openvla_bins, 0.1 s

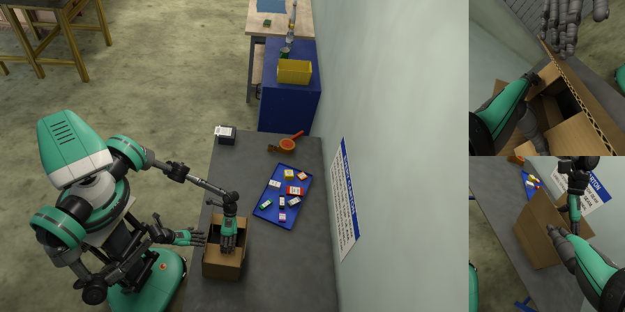R -234 409 1514, -3 67 74, 93 -26 28, 26, tips 55 104 75, 26 144 97, 6 146 111, -15 135 107, -43 126 80. L -41 396 1592, 1 65 76, 12 -76 64, 96, tips -8 34 103, 22 -128 108, 5 -127 111, -13 -131 105, -30 -124 85. Base. Camera 2457, 3 -65 -76

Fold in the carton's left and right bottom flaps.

128 128 130 127 128 125 82 128 128 128 128 128 128 128 129 127 128 129 127 128 128 128 128 128 128 128 128 128 255 131 128 127 128 128 128 128 128 128 128 128 128 128 128 128 128 128 128
